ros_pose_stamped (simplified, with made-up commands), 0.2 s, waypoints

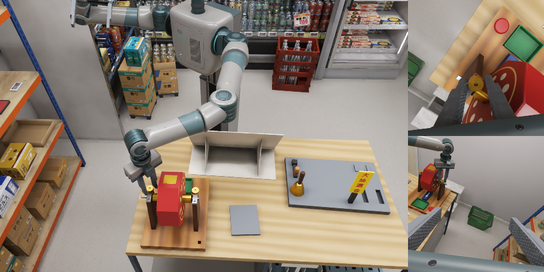R 511 -198 610, 66 56 -51, 72 -66 20, 128. L 765 355 220, -1 0 -100, -99 13 1, 35. Base. Camera 1136 983 1216, -51 -47 -72, -65 76 -3
right_pose: {position: {x: 0.5107, y: -0.1981, z: 0.6103}, orientation: {x: -0.773, y: -0.395, z: -0.483, w: 0.116}}
right_gripper: {position: 0.1280}
left_pose: {position: {x: 0.7653, y: 0.3548, z: 0.2196}, orientation: {x: 0.658, y: -0.753, z: -0.003, w: 0.003}}
left_gripper: {position: 0.0351}
base: {forward: 0.0000, left: 0.0000, turn_left: 0.000}

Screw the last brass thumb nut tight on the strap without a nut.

right_pose: {position: {x: 0.5105, y: -0.1982, z: 0.6105}, orientation: {x: -0.773, y: -0.395, z: -0.483, w: 0.115}}
left_pose: {position: {x: 0.7649, y: 0.3546, z: 0.2205}, orientation: {x: 0.849, y: -0.528, z: -0.006, w: 0.001}}
base: {forward: 0.0000, left: 0.0001, turn_left: 0.000}
